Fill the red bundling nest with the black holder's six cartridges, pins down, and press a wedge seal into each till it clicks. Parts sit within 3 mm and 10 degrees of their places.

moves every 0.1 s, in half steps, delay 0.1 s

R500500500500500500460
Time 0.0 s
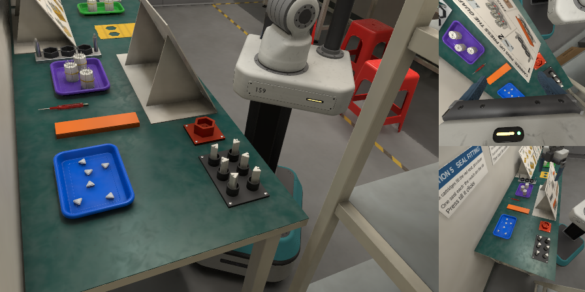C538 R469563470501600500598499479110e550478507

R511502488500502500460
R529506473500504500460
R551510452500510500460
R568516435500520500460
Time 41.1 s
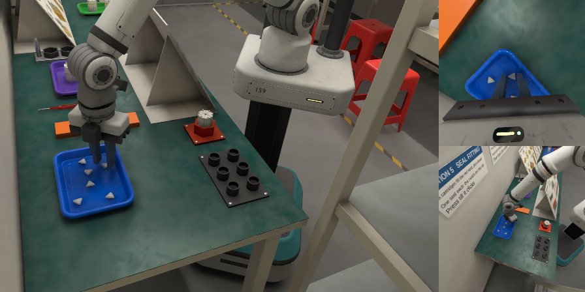C538 R450640407500600500597500476022e499518455

R500500500
hold
hold
R500500500500500500491
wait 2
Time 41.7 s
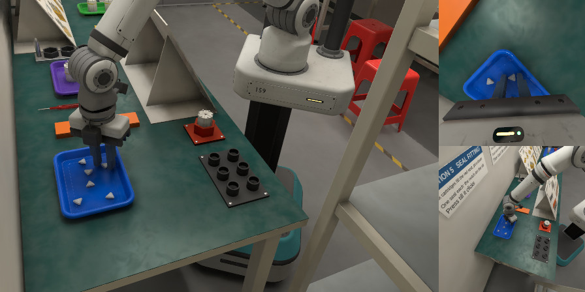C538 R450641407500600500597500476020e499519454

hold
R500486500500500500496
R501466502
R504440502
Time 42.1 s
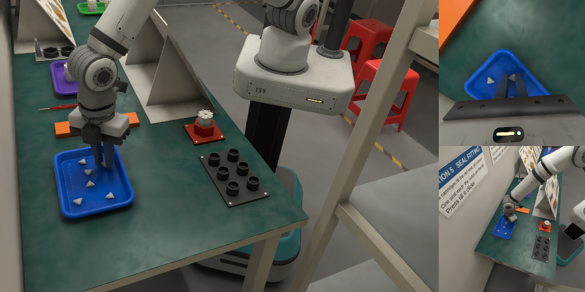C538 R450639407500600500597500476014e499518455

R511418504500498500500
R531414508
R557430515502496499500
R577456524502494499500
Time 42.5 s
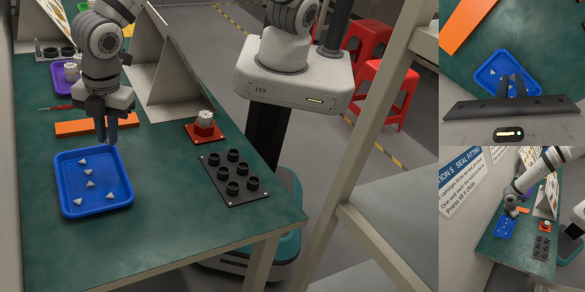C538 R454622408500600500597500477014e506509460

R588482533500494500500
R590496542500494500500
R588500552502494499500
R583500558502494499500
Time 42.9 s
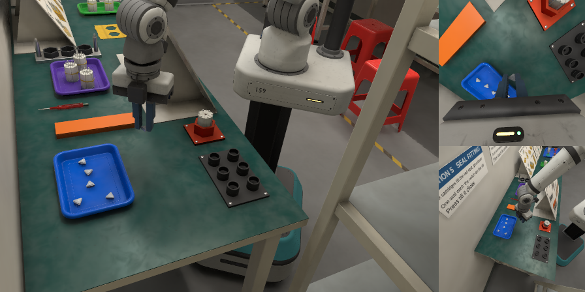C538 R473619416499600500598501482014e517497466

R578500565499494498500
R575500568499494498500
R574500569502494499500
R574500569502494499500
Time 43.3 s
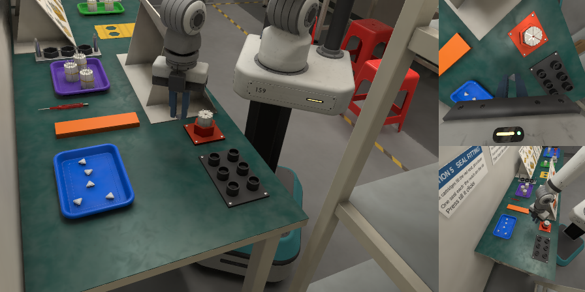C538 R490619431500600499599500486014e527489475

R572500567
R560500556500498500500
R543500539
R525500523
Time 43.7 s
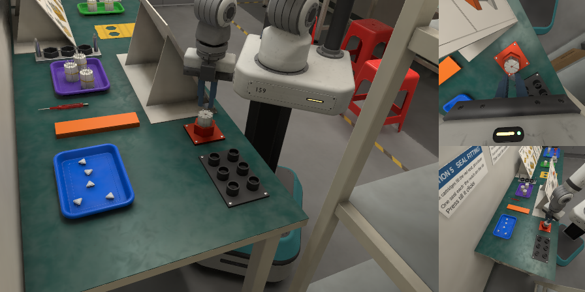C538 R504619444499600499599501489014e536483484

R511500509
hold
hold
hold
R498516501
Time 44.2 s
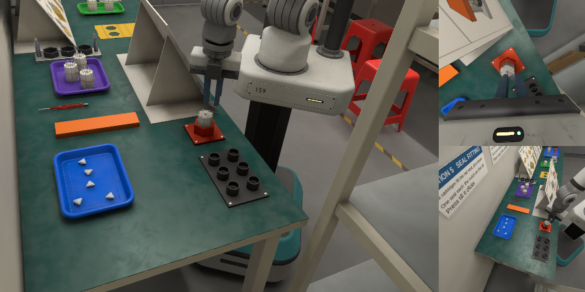C538 R507619446500600500599500489014e538482486

R498534501500498500500
R499534498
R500524500
hold
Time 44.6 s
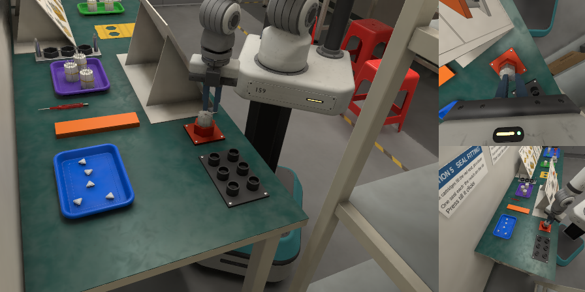C538 R506624446500600500599500490014e535484482

hold
R500500500
hold
R500500500500500500510
R500500500500500500507
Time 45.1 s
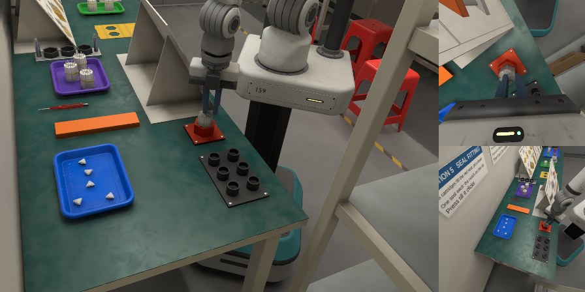C538 R506626446500600500599500490014e534485481

hold
hold
R500498500
R500494500
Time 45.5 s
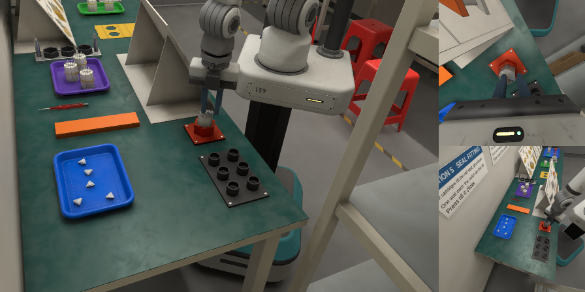C538 R506626446500600500599500490021e534485481

R504490499
R517490499
R529496497
R521504498
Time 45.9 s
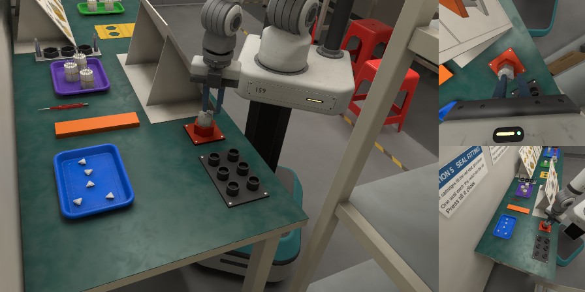C538 R508624446500600500599500489021e536484482

R509508498
R500512500
R500516500
R500520500
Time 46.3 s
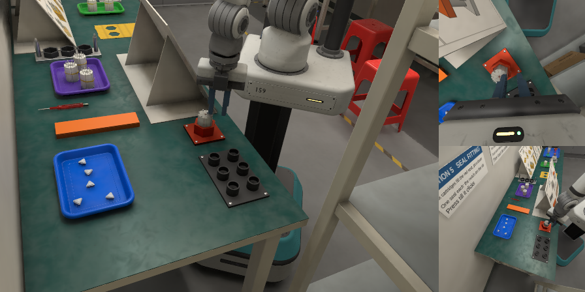C538 R511625445499600500599500490021e536484481

R500524500
hold
hold
R500502500
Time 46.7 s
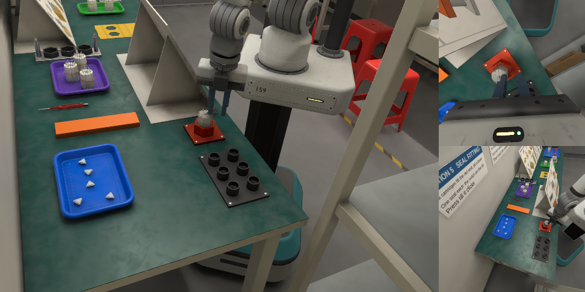C538 R511626445498600500599502489021e536484480

R496480495502502496500
R471464472500508497500
R446462449499514498500
R431480433499520498500
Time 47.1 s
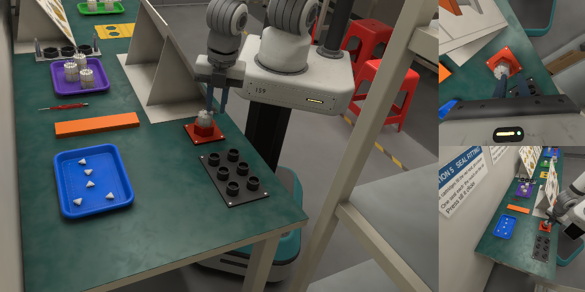C538 R508622443499600500599501487021e537484482

R427494428500526500500
R427498428500530500500
R425498427500532500500
R425500427500532500500
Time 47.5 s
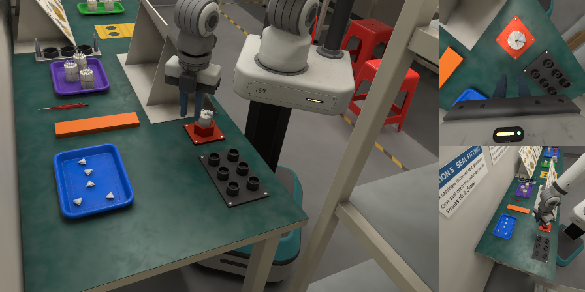C538 R493619428500600500595500469021e529489474

R427500428498530501500
R427500428498530501500
R427500428498532501500
R425500427500532500500
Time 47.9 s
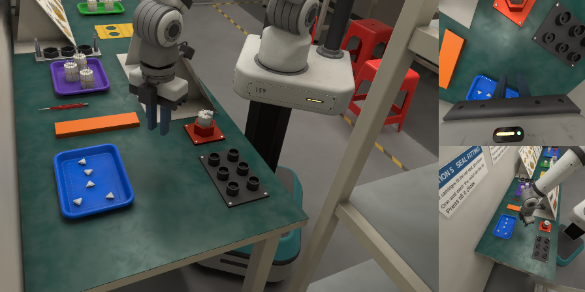C538 R477619412500600500585500447021e520497465

R424500428500530500500
R424500428498530501500
R427502428498532501500
R428508430498532501500
